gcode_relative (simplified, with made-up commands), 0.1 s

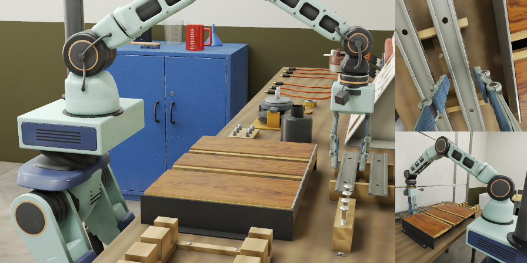R 646 88 69, 0 0 -100, -100 -1 0, 49. Base. Camera 712 -1355 521, -28 92 -26, 96 29 0

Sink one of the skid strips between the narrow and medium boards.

G91 G1 X0.0 Y0.0 Z0.0 A0.0 B0.0 C0.0 S9.5
